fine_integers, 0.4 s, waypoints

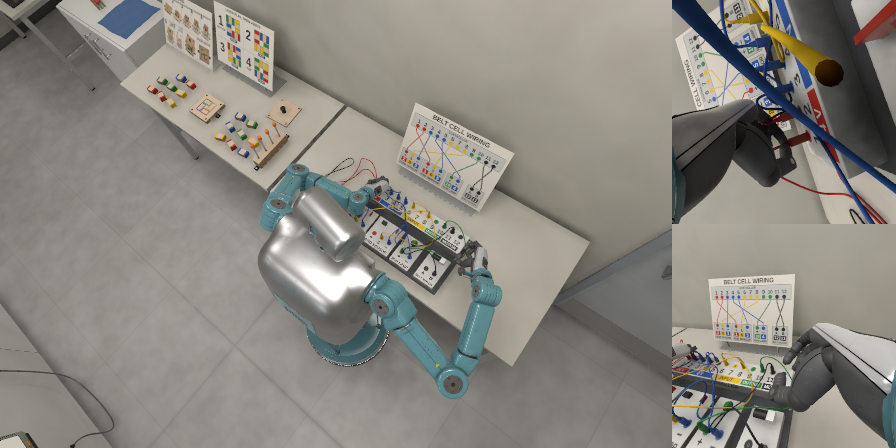R 375 -323 1062, 7 71 -70, 100 -9 0, 9, tips 17 30 106, 18 64 108, 7 44 75. L 510 144 910, 57 63 -53, -74 67 -1, 0, tips 17 -37 105, 19 -53 108, 6 -45 63. Base. Camera -136 -397 2387, 23 34 -91, 62 -77 -13
37545,-32328,106152,-18473,-16849,-7714,869,1738,2993,10631,1766,6369,10769,659,4354,7453,50998,14424,90990,-8885,19773,4827,0,1739,-3749,10540,1892,-5311,10755,640,-4451,6259,0,0,0

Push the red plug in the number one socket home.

37618,-32303,106160,-18470,-16839,-7709,858,1739,2975,10641,1763,6369,10772,657,4359,7469,50962,14472,90689,-8806,19767,4944,0,1835,-4201,10336,2043,-4813,10401,640,-4401,6509,-2,0,0
